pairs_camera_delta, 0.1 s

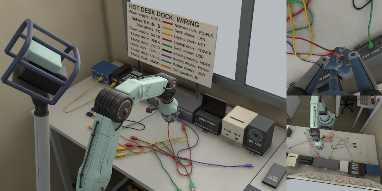R 122 115 1725, 12 66 74, 20 -75 63, 19, tips 0 28 102, 11 3 148, -12 3 148. Base. Camera 1179, -7 -81 -58

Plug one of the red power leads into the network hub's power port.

position x=-34 y=-41 z=+1 rotation rx=+0.0 ry=-1.4 rz=-0.8 grip=-3 thumb thumb_x=+0 thumb_y=+0 thumb_z=-1 index index_x=-22 index_y=-3 index_z=-11 middle middle_x=+22 middle_y=-4 middle_z=-12 | base forward=+0 left=+0 turn_left=+0.0
